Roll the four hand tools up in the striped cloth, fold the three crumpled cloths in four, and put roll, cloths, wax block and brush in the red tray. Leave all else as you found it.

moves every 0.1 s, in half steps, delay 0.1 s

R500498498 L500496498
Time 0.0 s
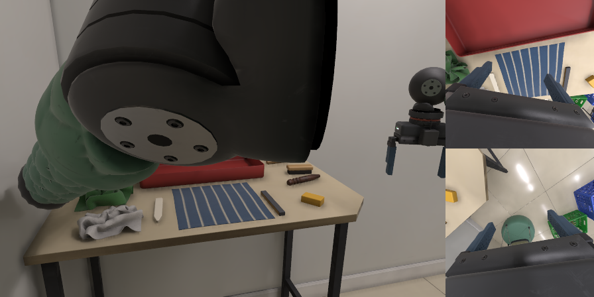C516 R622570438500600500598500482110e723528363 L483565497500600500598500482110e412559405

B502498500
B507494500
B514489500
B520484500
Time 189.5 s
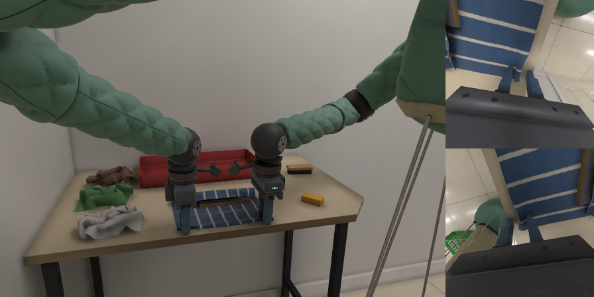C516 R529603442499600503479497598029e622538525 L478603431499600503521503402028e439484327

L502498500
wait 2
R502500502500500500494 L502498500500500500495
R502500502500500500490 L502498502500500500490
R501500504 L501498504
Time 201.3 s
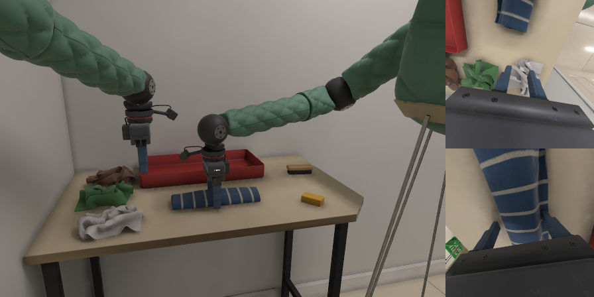C516 R495602470500600499480501598089e607528527 L449571453501600500521500402035e434471335

hold
R502496500500500500497
hold
R502498498500500500497
hold
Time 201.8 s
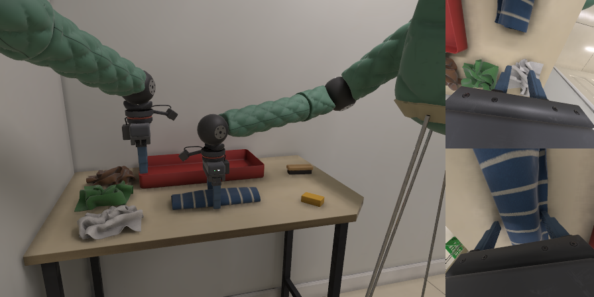C516 R495602470500600500480500598082e606528527 L449571453501600500521500402035e434471335

hold
R504496501
R504496501500498500497
R502496500500500500497
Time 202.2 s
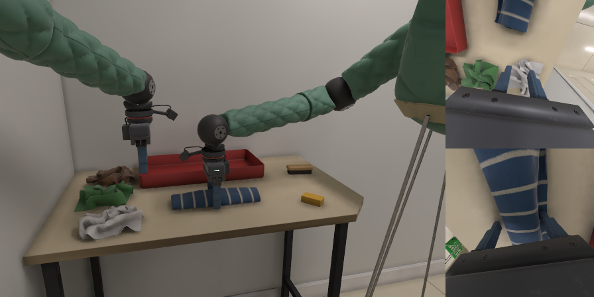C516 R495602470500600500479500598079e607528527 L449571453501600500521500402035e434471335

R502498500500500500497
R502498498
R502498498500500500496
hold
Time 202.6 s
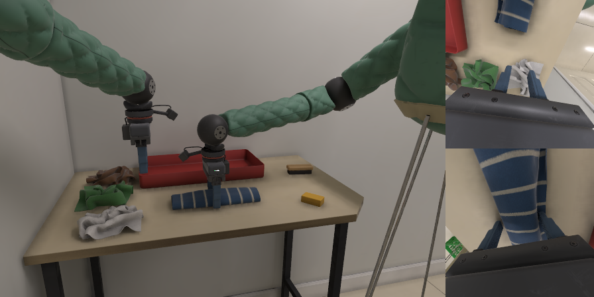C516 R495602470500600500479501598073e606528527 L449571453501600500521500402035e434471335

R502496500500500502497
hold
R504496499500500500497
hold
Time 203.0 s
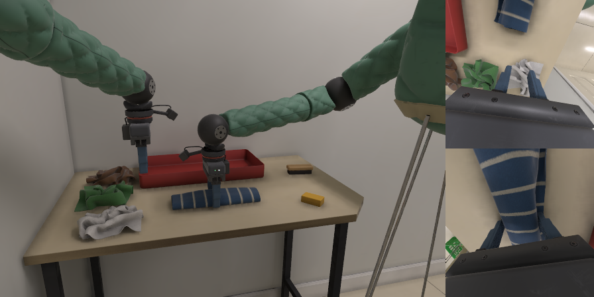C516 R495602470500600499479501598067e607528527 L449571453501600500521500402035e434471335

R502498500500500500497
hold
R502496498500500500497
R502496498
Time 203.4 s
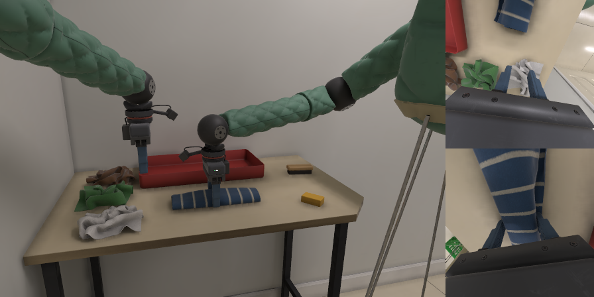C516 R495602470500600499479501598061e607528527 L449571453501600500521500402035e434471335

R502498500500500500497
hold
R502496500502500500497
hold
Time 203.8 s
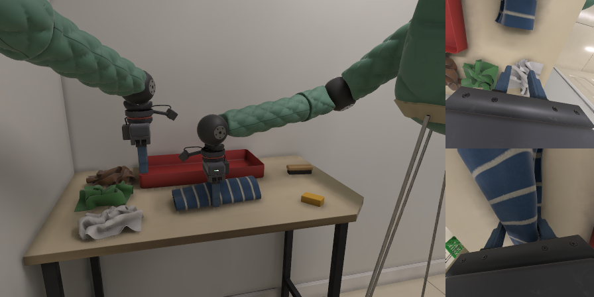C516 R495602470500600500479500598055e606528527 L449571453501600500521500402035e434471335

R502496498500500502497
hold
R504498499500500500497
hold
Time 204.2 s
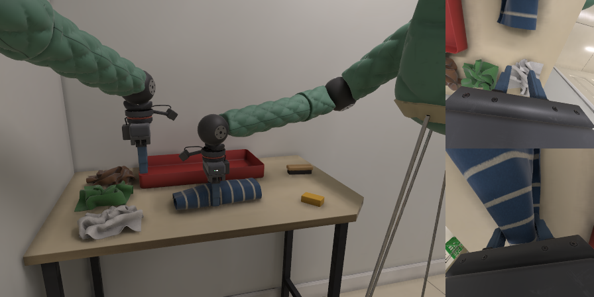C516 R495602470500600500479500598049e607528527 L449571453501600500521500402035e434471335

R502498500500500500497
hold
R502496498500500500497
hold
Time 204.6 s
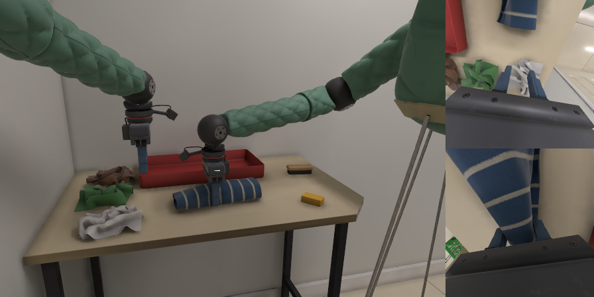C516 R495602470500600500479500598044e606528527 L449571453501600500521500402035e434471335

R502498500500500500497
hold
R504496499500500500497
hold
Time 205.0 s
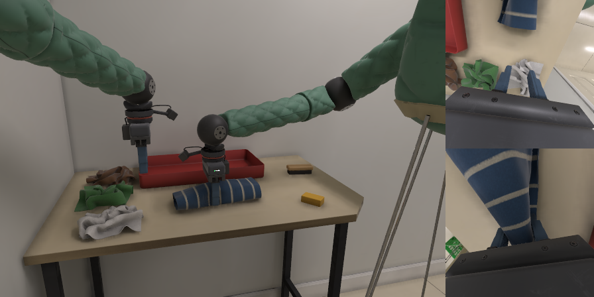C516 R495602470500600500479500598038e606528527 L449571453501600500521500402035e434471335

R502498500500500500497
hold
R502496500500500502497
hold
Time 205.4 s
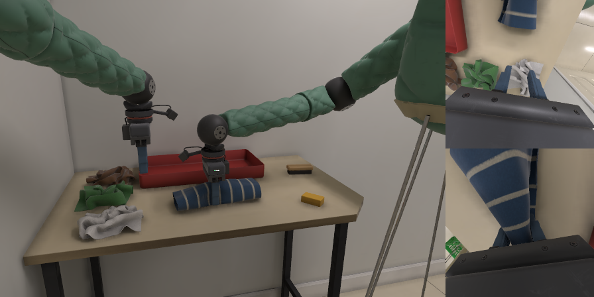C516 R495602470500600500479500598033e607528527 L449571453501600500521500402035e434471335

R502498500500500500497
R502498498
R502496498500500500497
hold
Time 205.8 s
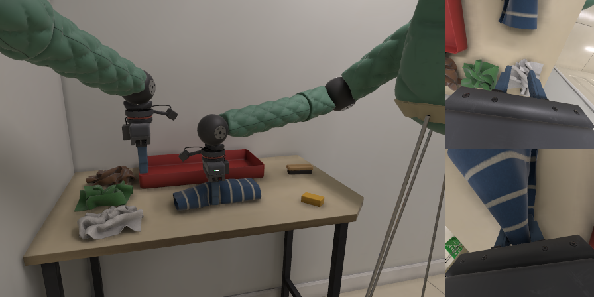C516 R495602470500600500479501598031e606528527 L449571453501600500521500402035e434471335

R504498501500500500497
R504498501500500500497
R502496500500500500497
R502496500500500500497
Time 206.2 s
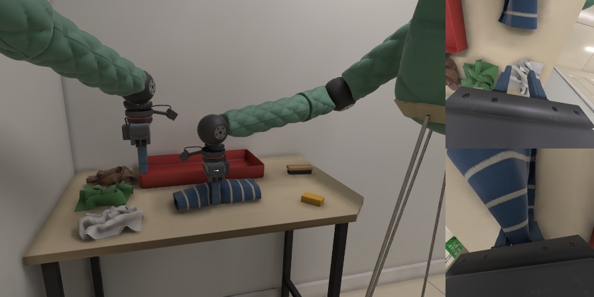C516 R495602470500600499479501598031e607528527 L449571453501600500521500402035e434471335

R502496498500500500497
R502496498500500502497
hold
hold
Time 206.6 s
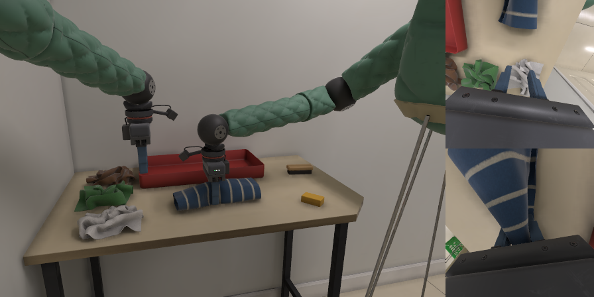C516 R495602470500600499479501598031e607528527 L449571453501600500521500402035e434471335

hold
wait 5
R502496500502500500497
hold
R504496499500500500497
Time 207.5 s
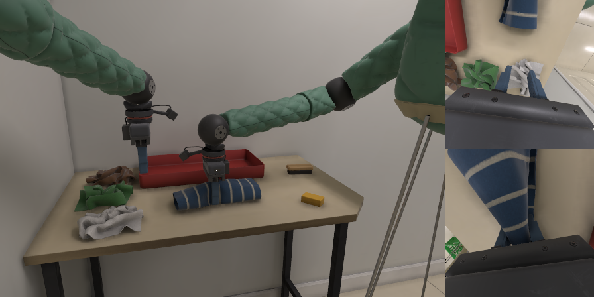C516 R495602470500600500479500598031e607528527 L449571453501600500521500402035e434471335

R504498499500500500497
R502498500500500500497
R502496500500500500497
hold
R502496498500500500497
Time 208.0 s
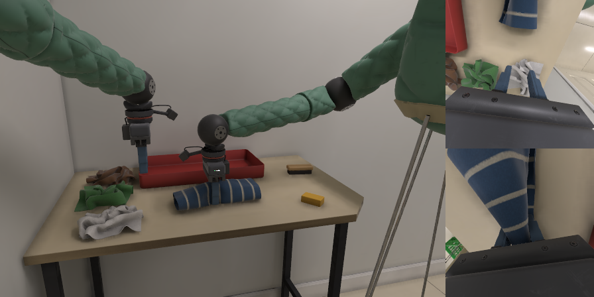C516 R495602470500600500479500598031e607528527 L449571453501600500521500402035e434471335

hold
R502496500500500500497
R502496500500500500497
hold
R504498499500500500497
R504498499500500500497
hold
R502496500
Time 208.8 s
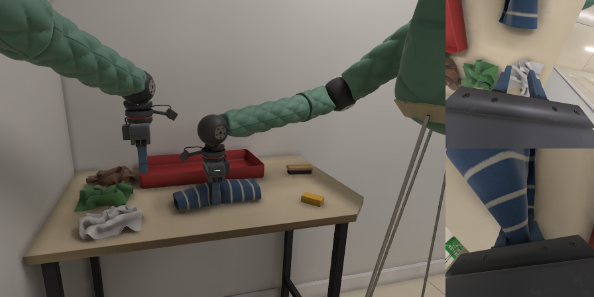C516 R495602470500600500479500598031e607528526 L449571453501600500521500402035e434471335

hold
R502496498500500500497
R502496498500500500497
R502496500500500502497
hold
R504496499500500500500
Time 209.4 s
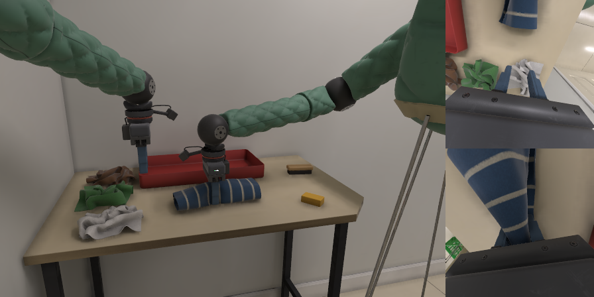C516 R495602470500600500479500598031e607528527 L449571453501600500521500402035e434471335

hold
R502498500500500500497
hold
R502496500500500500497
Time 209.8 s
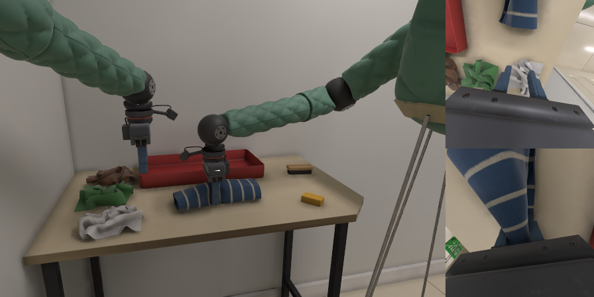C516 R495602470500600500479500598031e607528526 L449571453501600500521500402035e434471335

hold
hold
hold
R502496498500500500497
hold
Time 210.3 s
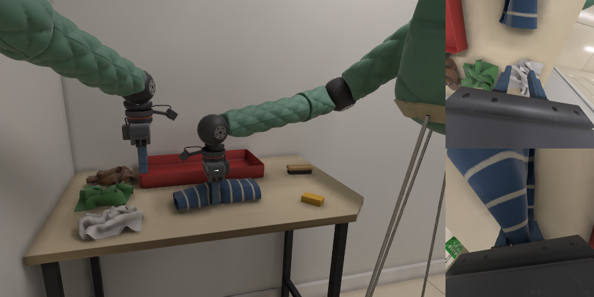C516 R495602470500600500479500598031e607528526 L449571453501600500521500402035e434471335

R502496498500500500497
Re490494498
hold
hold
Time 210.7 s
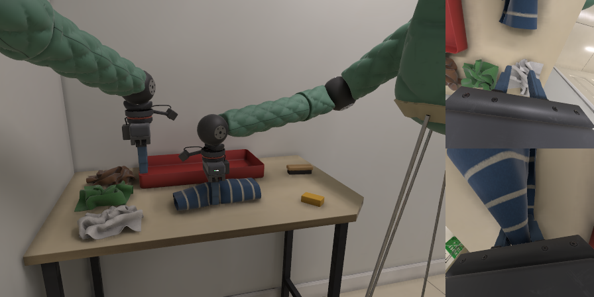C516 R495602470500600500479500598031e606527527 L449571453501600500521500402035e434471335

hold
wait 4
R504496501500500500497
R502496500500500500497
hold
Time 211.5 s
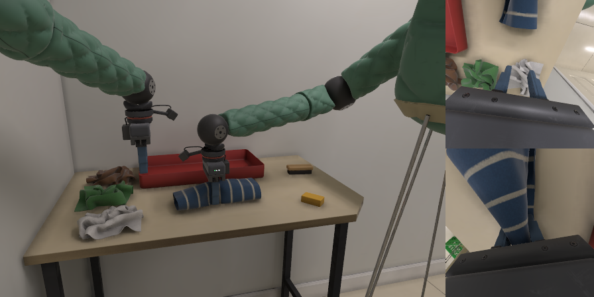C516 R495602470500600500479500598031e606527527 L449571453501600500521500402035e434471335

hold
hold
hold
R504492499
R504486499
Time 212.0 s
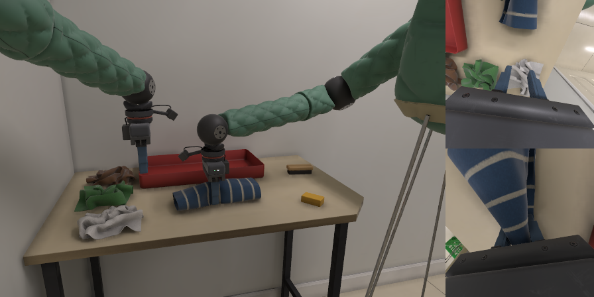C516 R495602470500600500479500598031e606527527 L449571453501600500521500402035e434471335

R502480500
R502476500500500500497
R502472500500500500497
R504472501500500502497
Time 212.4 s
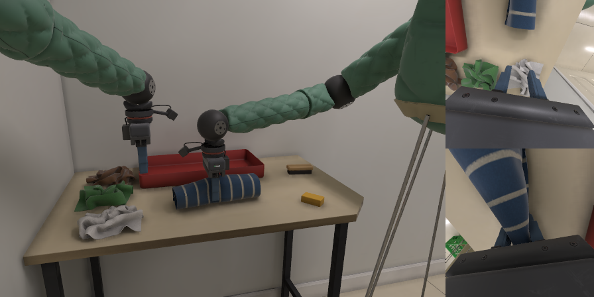C516 R495597470500600500479500598031e606526528 L449571453501600500521500402035e434471335

R510474502500500500497
R519478506
R529482507500500500500
R539484509
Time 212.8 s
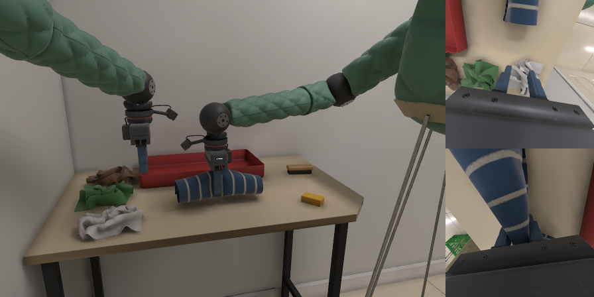C516 R498593471500600500479500598031e609524531 L449571453501600500521500402035e434471335

R547486510498500500497
R554490514498502500500
R563494513496504499500e547498521
R569496514494504497497e553498522
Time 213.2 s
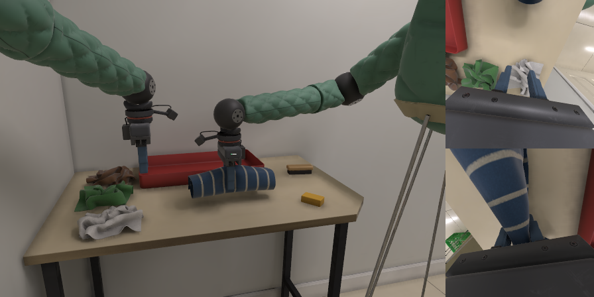C516 R510591474500600498481502598031e620524536 L449571453501600500521500402035e434471335

R571496515492504497497e557500520
R571496515494504499497
R572498515494504499500
R571498515492502497500
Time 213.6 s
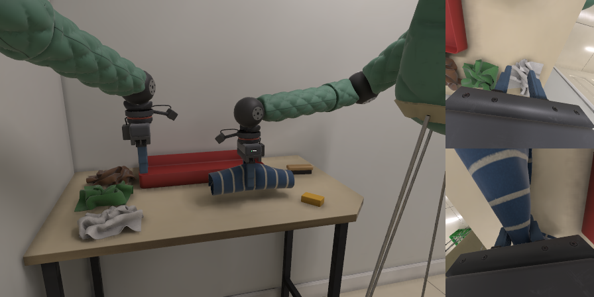C516 R525591477501600493484507598031e635524540 L449571453501600500521500402035e434471335

R572496517492502497497
R570496517494504499500
R572498515494504499500
R572498515494504499500e565488512
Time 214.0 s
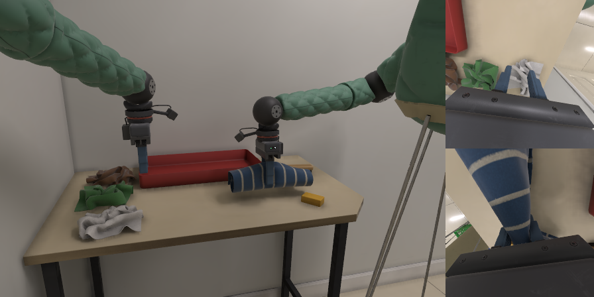C516 R540591481502599488486512598031e651523544 L449571453501600500521500402035e434471335

R571496515494504497500e561484511
R569496514494504497500e561486509
R561498513494504499500e556488506
R554500514492502499500
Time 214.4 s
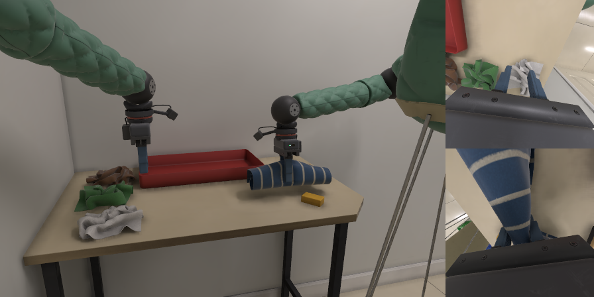C516 R555591484503599484490517598031e667519546 L449571453501600500521500402035e435471335

R543498512492502497500
R534500512494502497500
R529500509494502499500
R531500510494502499500
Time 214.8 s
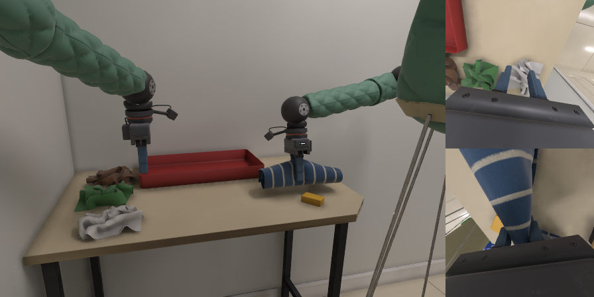C516 R563592487505598478491522597031e675517546 L449571453501600500521500402035e435471335

R525498509
R519498506498500500500
R510498502498500500500
R504498501
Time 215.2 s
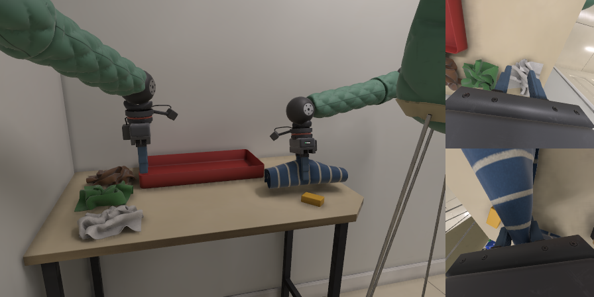C516 R566592488505597476492524597031e679516546 L449571453501600500521500402035e434471335

hold
hold
hold
hold
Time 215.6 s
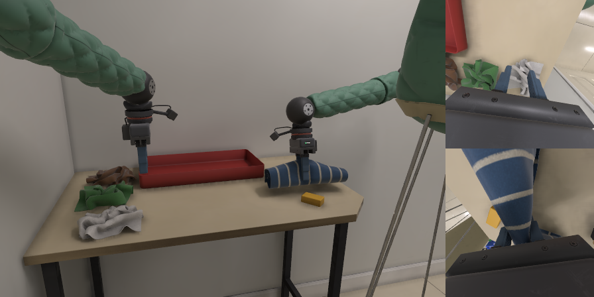C516 R566592488505597476492524597031e679516546 L449571453501600500521500402035e435471335

hold
hold
hold
hold
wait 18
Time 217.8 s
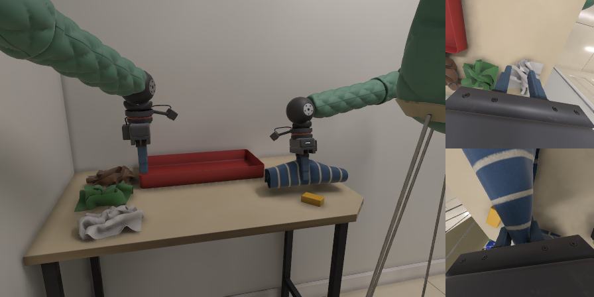C516 R566592488505597476492524597031e679516546 L449571453501600500521500402035e435471335

hold
hold
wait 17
R503494496494500499500
R501490492486500498500
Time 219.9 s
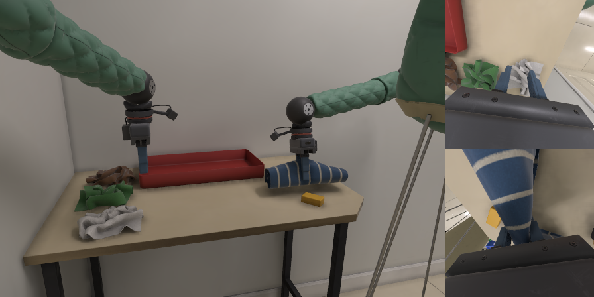C516 R566592488506597475492526596031e679516546 L449571453501600500521500402035e435471335

R502486486480498496500
R505484483474498495500
R505484485472500497500
R503482484472500497500
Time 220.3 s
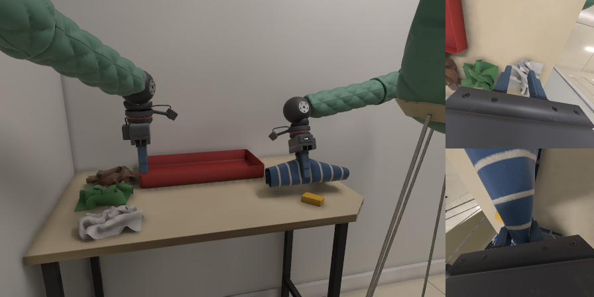C516 R566589485508590458492543590031e680517546 L449571453501600500521500402035e435471335

R503482482472498495500
R503482484472498495500
R503482484472498495500
R505484485472498495500
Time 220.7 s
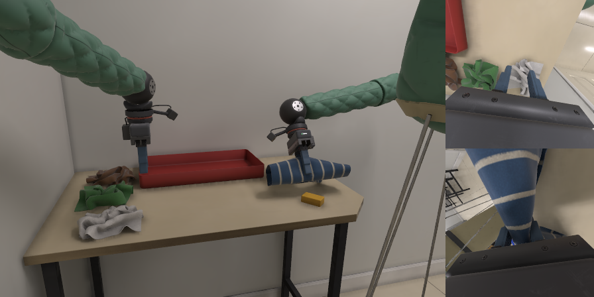C516 R567586481513579440493561579031e680519545 L449571453501600500521500402035e435471335

R504484487478498496500
R503488492484500497500e488504500
hold
R502496498
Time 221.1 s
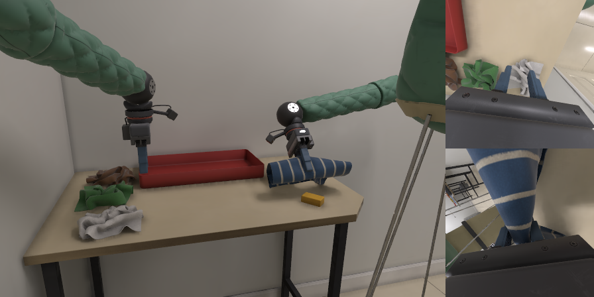C516 R567584479515571431494571571031e680520544 L449571453501600500521500402035e435471335

hold
hold
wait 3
R502502502
R503508505
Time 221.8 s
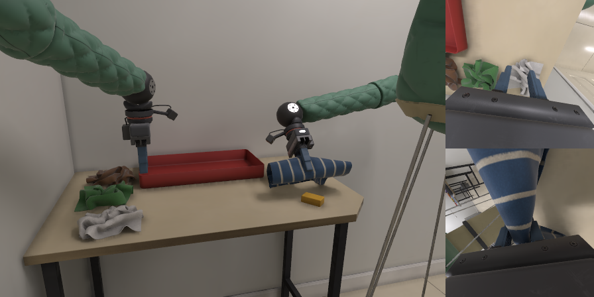C516 R567584479515571431494570571031e680520544 L449571453501600500521500402035e435471335

R503514507
R501518508
R501518508
R500516510
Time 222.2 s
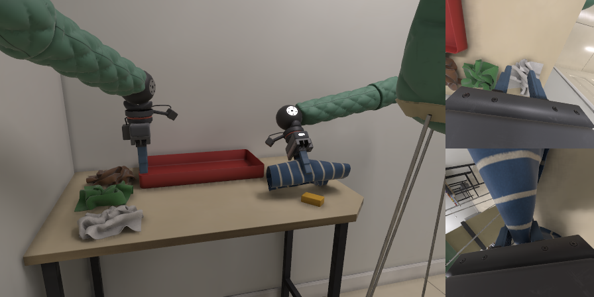C516 R566588481515571431494571571031e679521543 L449571453501600500521500402035e435471335

R499516514
R499514516
R499512516
R499512516
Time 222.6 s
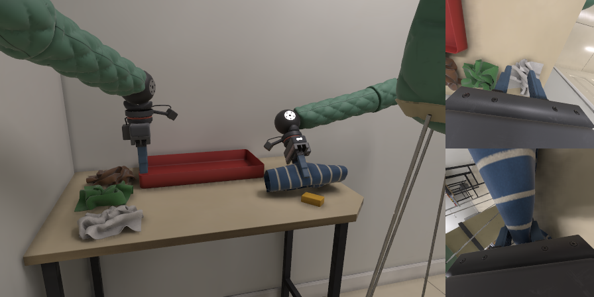C516 R566592484515571431494571571031e679522543 L449571453501600500521500402035e435471335

R499512516
R499510516
R499508518
R499506518
